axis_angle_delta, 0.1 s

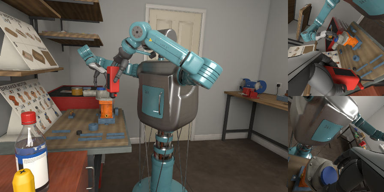R 395 -185 250, 2 -1 -100, -50 87 -1, 61, tips 15 9 125, 21 87 125, 4 83 125. L 504 146 324, 39 -11 -91, 21 98 -3, 36, tips 16 -20 124, 22 -72 125, 5 -71 126. Base. Camera 873 775 392, -64 -74 -19, -76 65 3

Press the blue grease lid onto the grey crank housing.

right position: 0.0 0.0 0.2; rotation: -0.45 -0.80 0.39 0.1; gripper: 5.8; thumb: 0.0 0.1 0.0; index: 0.0 -0.4 0.0; middle: 0.0 0.0 0.0
left position: 0.0 0.0 0.1; gripper: 2.1; thumb: 0.3 -2.7 -0.8; index: -0.1 1.8 -0.5; middle: 0.0 0.7 -0.2
base: 0.0 0.0 0.0
